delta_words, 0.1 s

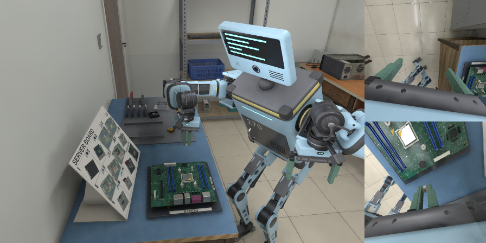R 15 623 947, 0 100 1, -99 0 16, 12. L 387 526 601, 1 100 0, -99 1 17, 110. Base. Camera 751, 0 48 88, 100 1 0

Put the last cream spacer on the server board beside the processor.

R right 12 up 1 near 50 tipaway 0 close 12 L right 0 tipaway 0 B500500500
